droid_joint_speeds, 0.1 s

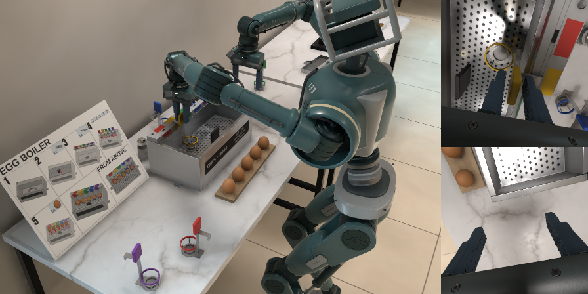R joints 117 47 -103 114 -70 89 -17, 400 -179 219, 0 1 -100, 99 -15 -1, 80. L joints 114 11 -121 69 123 -76 129, 543 63 177, -1 0 -100, 99 -15 -1, 23. Torso joints 373. Base. Camera -84 1220 1005, 31 -75 -59, -92 -38 -1

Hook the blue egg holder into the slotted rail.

[-0.01, 0.00, -0.01, 0.00, -0.01, -0.01, 0.00, 0.28, 0.32, 0.07, -0.11, 0.11, 0.15, -0.16, -0.05, 0.79, 0.006, 0.000, 0.000, 0.00]
